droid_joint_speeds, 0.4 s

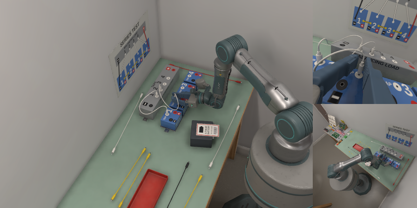R joints 26 73 104 142 76 2, 682 -148 94, 96 20 -21, 21 -98 -1, 18. Torso joints 313. Camera -12 893 1447, 41 -52 -75, -83 -56 -7

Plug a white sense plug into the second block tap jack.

[-0.05, -0.23, 0.09, -0.01, -0.54, 0.09, 1.00, 0.000]
